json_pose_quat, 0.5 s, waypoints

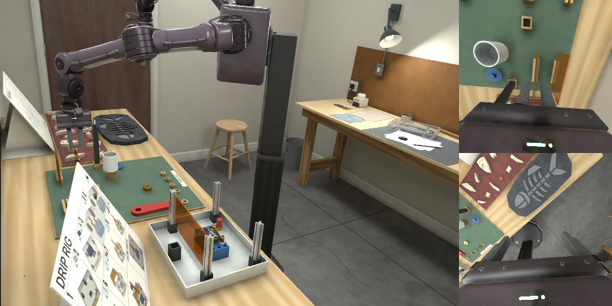R 504 -183 393, 0 0 -100, 0 -100 0, 110. L 584 332 135, 0 1 -100, 82 58 0, 21. Base. Camera -58 1468 655, 8 -92 -39, -99 -12 8
{"right": {"position": [0.504, -0.183, 0.393], "rotation": [0.000, 1.000, 0.000, -0.001], "gripper": 0.110}, "left": {"position": [0.584, 0.332, 0.135], "rotation": [0.003, -0.459, -0.888, -0.002], "gripper": 0.021}, "base": [0.000, 0.000, 0.000]}

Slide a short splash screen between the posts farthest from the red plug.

{"left": {"position": [0.584, 0.333, 0.071], "rotation": [0.002, -0.459, -0.889, -0.002]}}
